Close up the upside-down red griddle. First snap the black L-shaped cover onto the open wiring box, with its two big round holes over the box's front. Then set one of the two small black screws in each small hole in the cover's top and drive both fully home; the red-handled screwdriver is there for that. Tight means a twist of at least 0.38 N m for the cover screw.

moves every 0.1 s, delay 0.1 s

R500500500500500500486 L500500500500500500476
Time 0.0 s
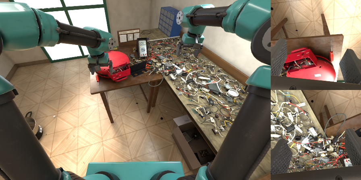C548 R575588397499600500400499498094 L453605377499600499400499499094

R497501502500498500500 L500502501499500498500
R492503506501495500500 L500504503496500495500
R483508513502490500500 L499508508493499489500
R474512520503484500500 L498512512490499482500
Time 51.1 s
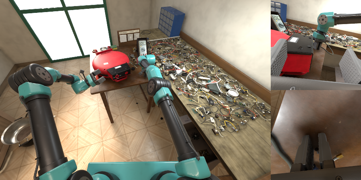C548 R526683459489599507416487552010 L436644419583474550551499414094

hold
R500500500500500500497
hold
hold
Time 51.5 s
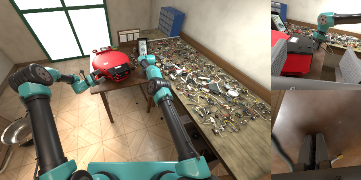C548 R526683459489599507416487552006 L436644419583474550551499414094

R500500501500500500506
hold
R500501500
hold
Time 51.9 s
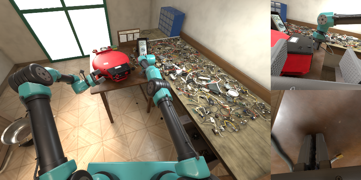C548 R526683459489599507416487552006 L436644419583474550551499414094

hold
hold
R500498500
R500495499
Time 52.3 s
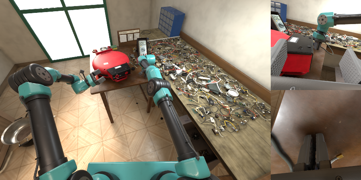C548 R526683459489599507416487552006 L436644419583474550551499414094

R500487497500501501500
R498477493499502503500
R493466490497506508500
R487459488495511515500
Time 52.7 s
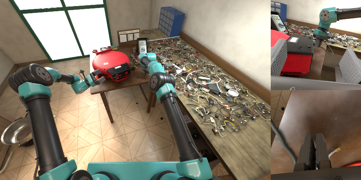C548 R525675457486599506417485554006 L436644419583474550551499414094

R480454489493517524500
R474452491491521530500
R468453494489523533500
R465456497487524534500
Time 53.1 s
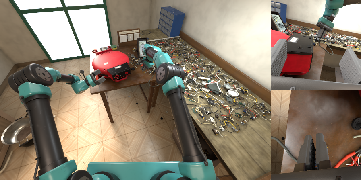C548 R515655452453588504445466576006 L436644419583474550551499414094

R461462501486524535500
R457468505486524535500
R454478508485524535500
R454488509484523535500
